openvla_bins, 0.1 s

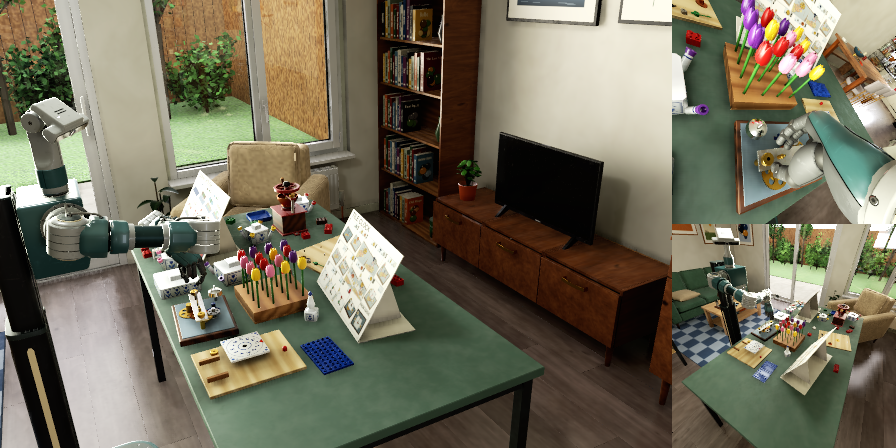R -472 184 1971, 3 92 39, 96 8 -25, 27, tips 15 26 124, 23 68 126, 6 67 125, -10 40 66, -22 39 60. Base. Camera 1787, -4 -92 -38

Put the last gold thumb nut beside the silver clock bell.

130 124 121 128 116 123 73 128 128 128 128 128 128 128 128 128 128 128 128 128 128 128 128 128 128
